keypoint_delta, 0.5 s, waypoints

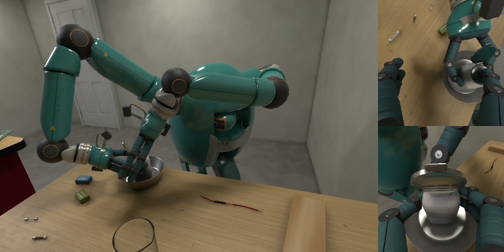R -180 332 535, 86 42 29, 33 -2 -94, 49, tips 0 -33 145, 12 33 146, -12 34 146. L -172 276 460, -58 81 -9, -9 5 99, 126, tips 0 81 142, 12 -74 146, -12 -74 146. Camera 389, -3 38 92, 100 8 0

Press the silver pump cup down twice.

R500500499505499486495500514t500527491i500480495m500480495 L500485513505511478505491491t500481508i500501500m500500500
